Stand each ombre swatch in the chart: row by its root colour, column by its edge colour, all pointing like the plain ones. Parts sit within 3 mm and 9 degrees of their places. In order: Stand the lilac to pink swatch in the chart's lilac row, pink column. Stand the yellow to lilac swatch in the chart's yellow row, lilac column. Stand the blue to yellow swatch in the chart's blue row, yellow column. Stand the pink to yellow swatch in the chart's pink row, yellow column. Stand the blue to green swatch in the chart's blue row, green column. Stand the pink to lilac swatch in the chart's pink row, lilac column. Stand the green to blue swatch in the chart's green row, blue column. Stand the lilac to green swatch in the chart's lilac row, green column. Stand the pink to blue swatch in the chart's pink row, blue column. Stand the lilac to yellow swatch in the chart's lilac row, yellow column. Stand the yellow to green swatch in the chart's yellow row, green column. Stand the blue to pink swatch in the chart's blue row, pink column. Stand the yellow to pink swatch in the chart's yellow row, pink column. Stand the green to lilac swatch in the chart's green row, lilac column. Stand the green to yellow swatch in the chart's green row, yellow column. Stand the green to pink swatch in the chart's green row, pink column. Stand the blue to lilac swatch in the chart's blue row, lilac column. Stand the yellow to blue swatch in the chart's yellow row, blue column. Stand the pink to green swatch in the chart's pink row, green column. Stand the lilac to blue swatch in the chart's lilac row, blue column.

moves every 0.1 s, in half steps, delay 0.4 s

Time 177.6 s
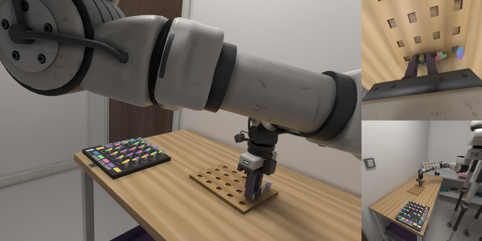C516 R557591391500600500578500562015e558514302

R500484500
R498468500
R494452503500506500500
R483448508500512500500
R458454520500522500500
R431466533500530500500e504500536
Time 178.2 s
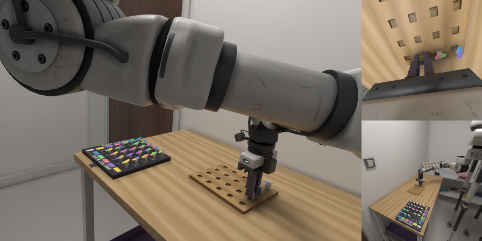C516 R557589391500600500578500562011e558513302

R402480546500536500500
R385492554500538500500
R375498557500540500500
R373500559500542500500
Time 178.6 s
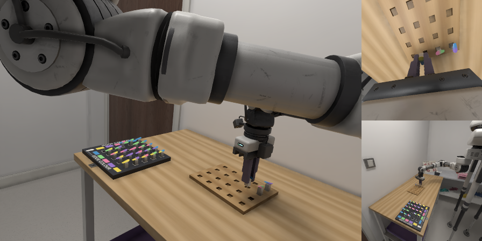C516 R551580394500600500585500553011e559509303

R373500559500542500500
R375500559500540502500
R375500559502540502500e470528606
R375500559502542500500
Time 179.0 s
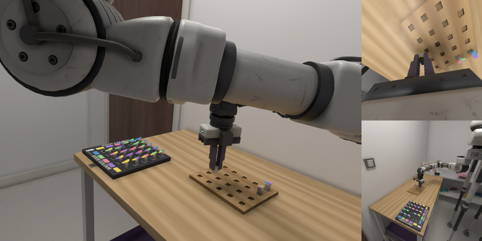C516 R532578403500600500595500532011e559511317

R373500559500542500500
R375500559500540500500
R375500559500540500500
R375500559502542500500
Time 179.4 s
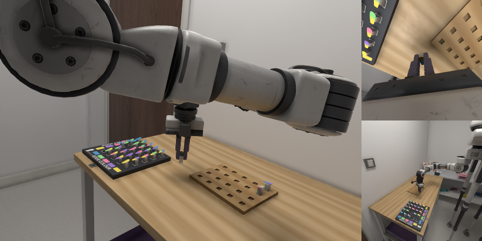C516 R503578416500600500600500501011e555515339

R373500559502542500500
R375500559502540500500
R375498559502540502500e402514586
R377500557502540502500
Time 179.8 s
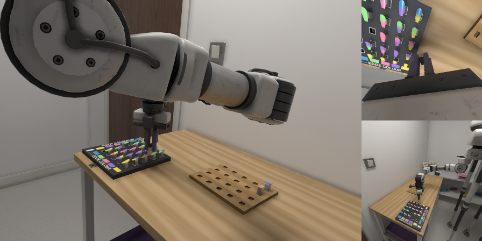C516 R477578428500600499596500473011e544518362

R390502549502538502500
R412506541502534500500
R445516530502526500500
R470528517502518500500
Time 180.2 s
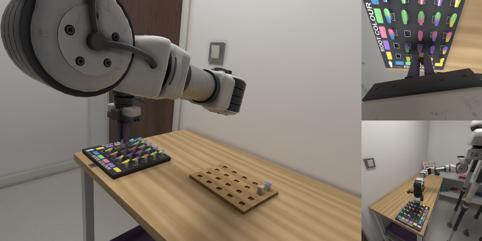C516 R452578440500600499584500446011e526520382

R489534507
R496532500
R500520500500500502500
hold
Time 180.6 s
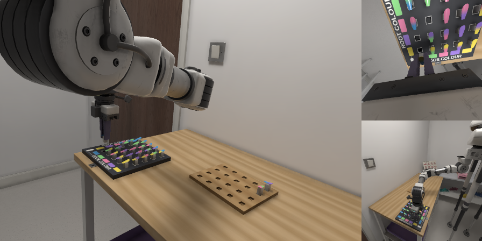C516 R436580447500600500571500430011e509521392

hold
hold
hold
R502510500
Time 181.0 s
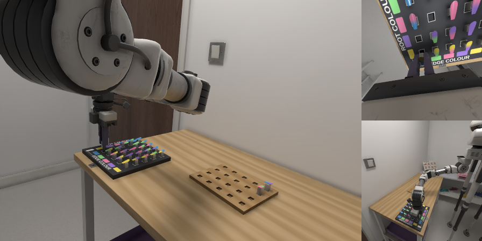C516 R435586448500600500569500428011e507524392

R504520500
R502524500
R500518500
R500516500
R500516500
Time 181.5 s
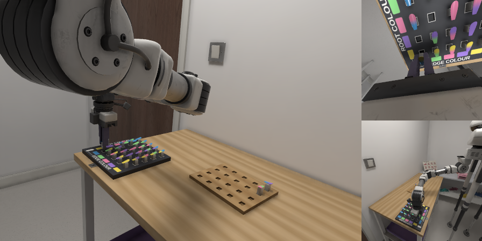C516 R435587448500600500569500428011e507525392

hold
R500504500
hold
hold
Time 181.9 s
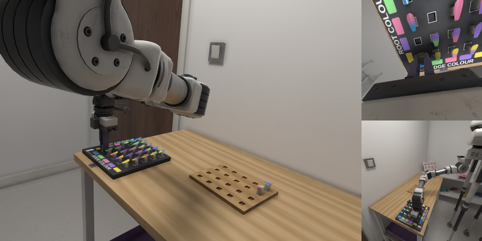C516 R435591447500600500569500428011e507526392

R500502500500500500510
hold
hold
hold
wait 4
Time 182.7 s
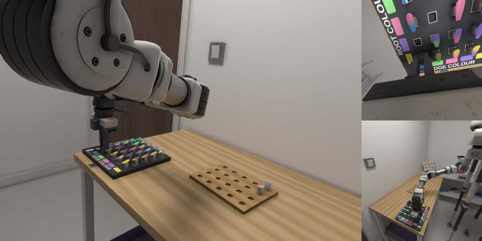C516 R435591448500600500569500428015e507527392

R500480500
R502460500
R514450495
R529458489
R558470478500502500500
R587480467
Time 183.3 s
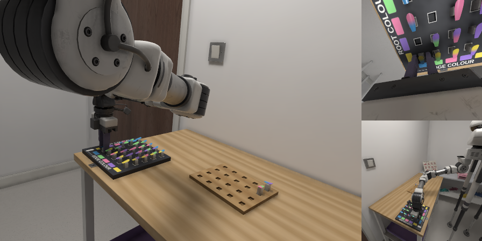C516 R435589448500600500569500428021e507527392

R612490457498502500500
R624498451498502498500e593508424
R628502451498504498500
R628502451
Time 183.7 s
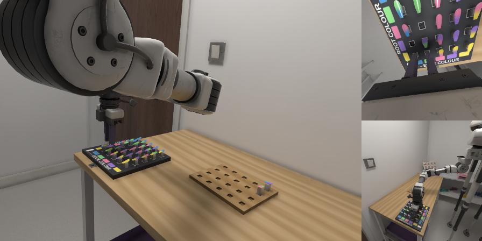C516 R444582445500600501569501427021e513523390

R628500451500502500500
R628500449500502500500
R628500451
R628500451498502500500
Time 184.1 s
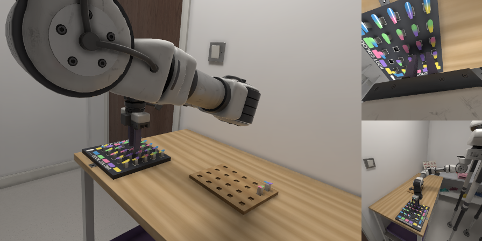C516 R468581435500600500567500426021e532524375

R628500451498504500500e544496399
R628500451
R628500451
R630500451500502498500
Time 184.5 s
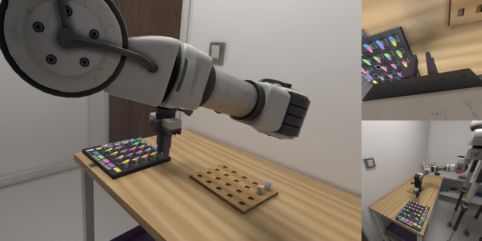C516 R494581425500600501567501425021e547522354

R628500451
R628500451498504500500
R628500451e507492427
R628500451500504500500
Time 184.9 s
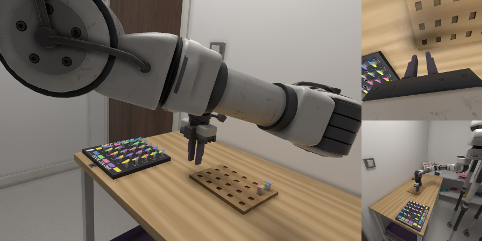C516 R520581415499600500565501424021e555521334

R616502456
R601502462500502498500
R570506475
R541510484
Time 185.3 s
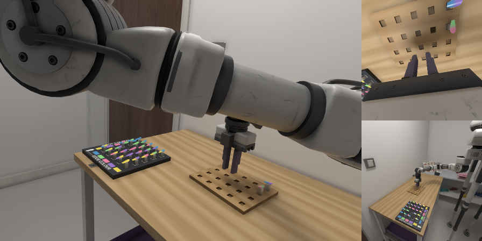C516 R546581405499600500564500423021e558518317

R518512494
R506510497
R500506500
hold
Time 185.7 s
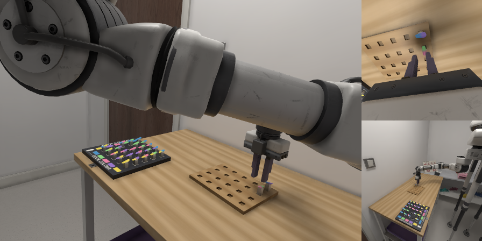C516 R564582399499600500563500422021e558517308

hold
hold
hold
R500520498
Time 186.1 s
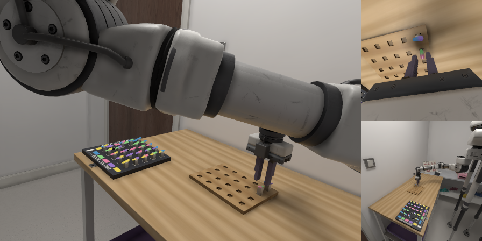C516 R566583398500600500563500422021e558517308

R500540498
R500544498
R500530500
hold
R500504500
R500500500
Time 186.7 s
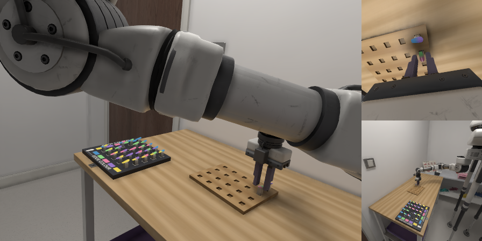C516 R566588398500600500563500422021e558519308

R500500500500500500487
hold
hold
hold
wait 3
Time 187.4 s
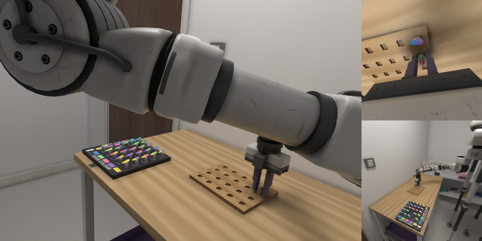C516 R566591398500600500563500422021e557521308

hold
R500486500
R498470500
R492454505500488500500
R483450510500474500500
R460454522500452500500e506478516
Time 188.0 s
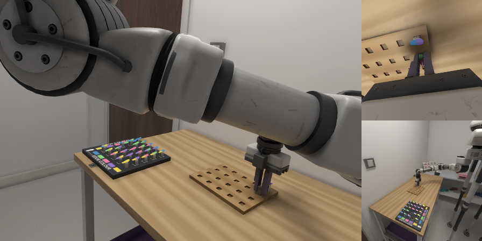C516 R566591398500600500563500422011e557521308

R435466533500434500500e503486534
R408482545498420500500
R395492555500414500500
R389498557500412502500
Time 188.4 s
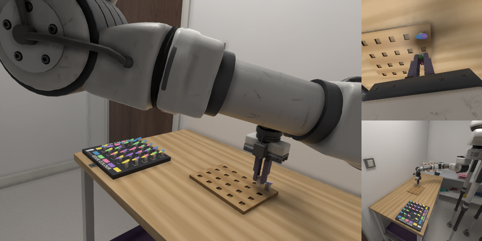C516 R563582399500600500571500430011e558517308

R389500557500412502500
R389500557500412500500
R389500557500412500500
R389500557500412500500e479498591
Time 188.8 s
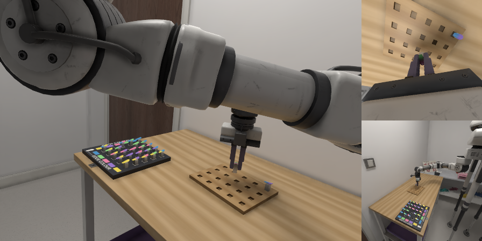C516 R545578408500600500598500479011e559514317

R389500555500412500500e473502591
R389500557500412502500
R389498557500412502500
R389500557500412500500
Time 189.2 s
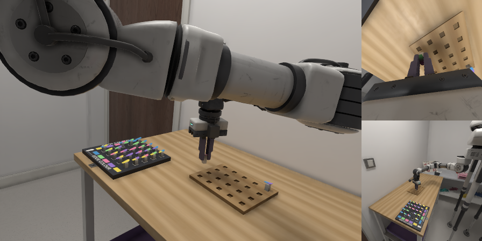C516 R522578420500600500592500540011e557512334

R389500557500410500500
R389500557500410500500
R389498557500412500500
R389500557500412500500
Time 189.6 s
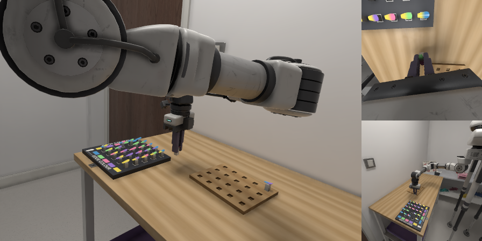C516 R500578431500600500552500586011e550512353

R391500557500412500500
R403502552500416500500
R418506542500424502500
R445518530502442502500
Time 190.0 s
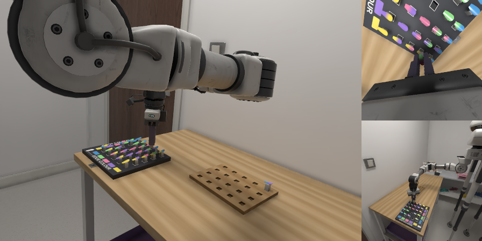C516 R477578443500600500492500600011e538510372

R468528517502462500500
R487534507500482500500e483524508
R496532500
R502522500
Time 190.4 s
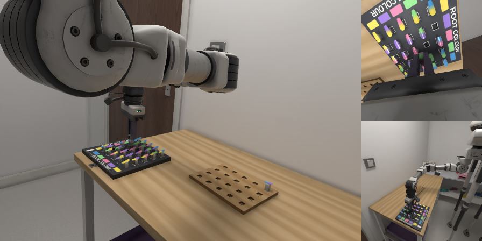C516 R458579452500600499440500580011e522509387

hold
hold
hold
hold
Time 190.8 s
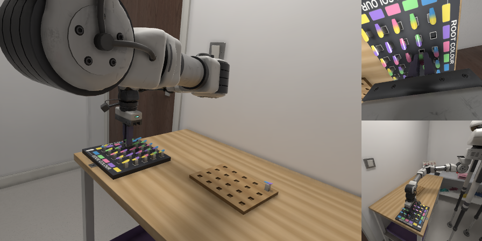C516 R455586454500600499431500572011e518513389

R498506502
R498512502
R498518502
R500518502
R500518500
R500516500
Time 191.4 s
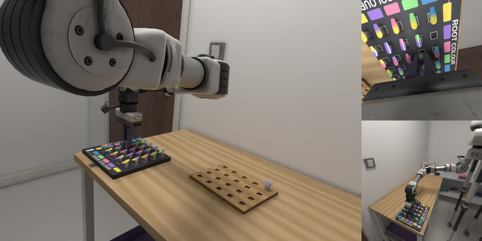C516 R456586454500600500431500572011e518513389

hold
R500504500
hold
hold
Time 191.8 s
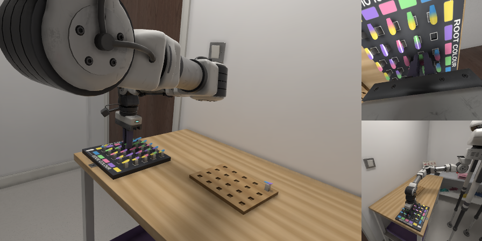C516 R455590454500600500431500572012e517515389

R500500500502500500510
hold
R500500500500500500500
hold
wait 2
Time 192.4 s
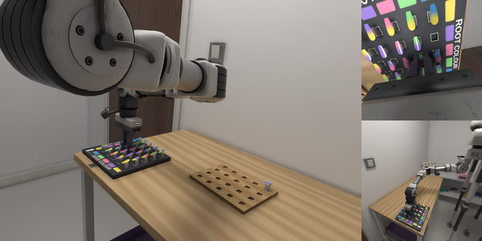C516 R455591454500600500431500572011e517516389

R498480500
R502462498
R512454495500506500500
R529460489500516500500
R558470476500528500500
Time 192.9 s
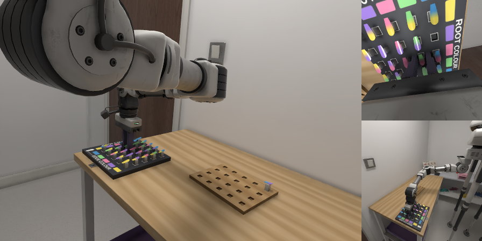C516 R455591454500600500431500572021e517516389

R587480463500536500500
R606490455500542500500
R612496453500544500500
R614502450498544500500e572506420
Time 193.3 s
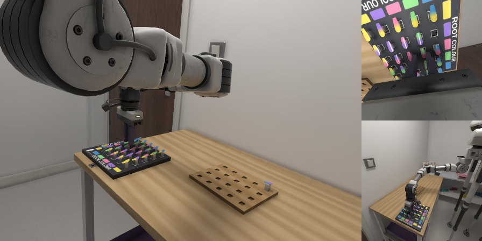C516 R458583453500600500434500575021e520512388

R614502450498544500500
R614500452498544500500
R614500452500544500500
R614500452500544500500
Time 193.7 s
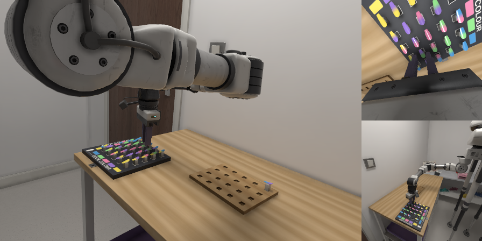C516 R477581445500600501457499590021e535510376

R616500450500546500500
R614500450500546500500
R614502450498544500500e530504417
R614502452498544498500
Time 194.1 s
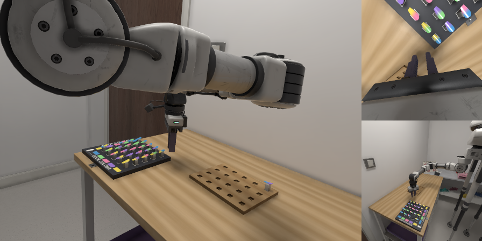C516 R500581435500600500487500599021e548510359

R614500452500544498500
R614498452500544498500
R616500452500546500500
R616500452500546500500
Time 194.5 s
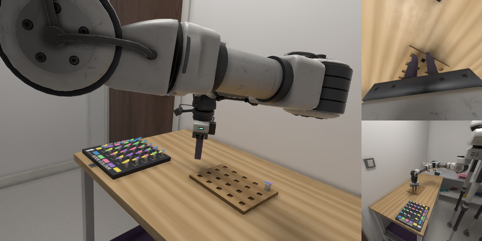C516 R523581425499600500519500598021e555510341

R614500452500544500500
R606500455500542500500
R594502460500540500500e501508466
R569506471500530498500
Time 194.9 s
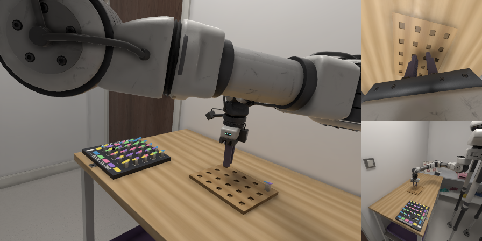C516 R544581417500600500545500589021e559509327

R542510482500518498500
R519512492500508498500
R506510497
hold
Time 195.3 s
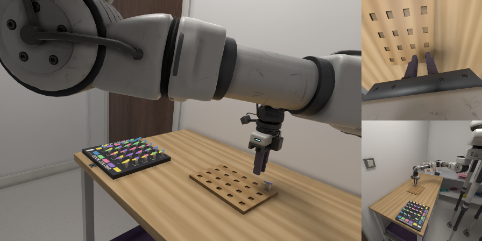C516 R568581407499600500572500569021e559509317

R498502502500500500500
hold
hold
hold
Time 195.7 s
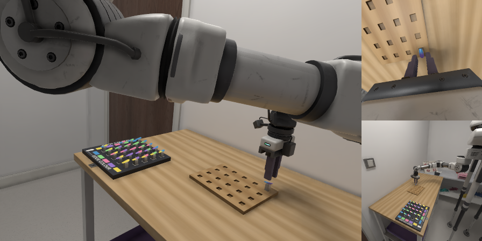C516 R574583404500600500578500562021e559511316

R500520500
R500540500
R498544500
R500530500
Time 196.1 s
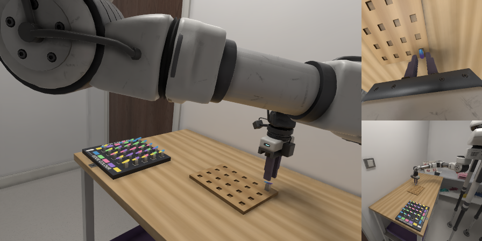C516 R574583404500600500578500562021e559511316

R500514500
hold
hold
R500500500500500500487
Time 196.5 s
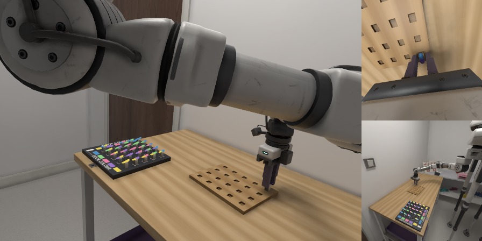C516 R574590405500600500578500562021e559514316

hold
hold
hold
hold
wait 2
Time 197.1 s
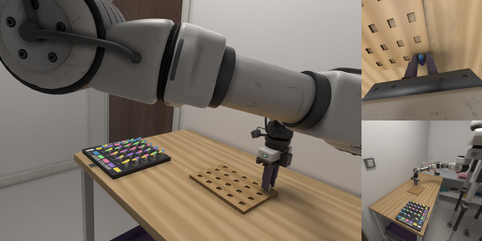C516 R574591405500600500578500562021e559515317

hold
R500486500
R498468500
R492452503500494500500
R483448508500488500500
R457456516500478500500
R430466527500470500500
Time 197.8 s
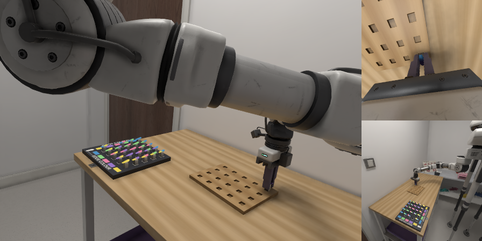C516 R574591404500600500578500562011e559514317

R403480538498462500500
R386492544498460500500
R378498546500458502500e495504551
R378500546500458502500e492510557
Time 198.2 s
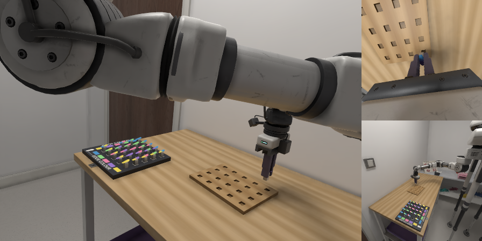C516 R570581406500600500573500568011e559509317

R378500546500458500500
R378500547500458500500
R378500544500458500500
R378500546500460502500
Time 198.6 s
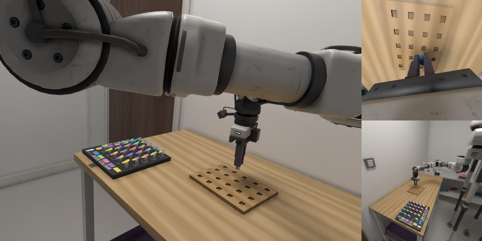C516 R548578414500600500552500586011e559507325

R378500546500460502500
R378500546500458502500
R380500546500458500500
R380500546500458500500e449506590
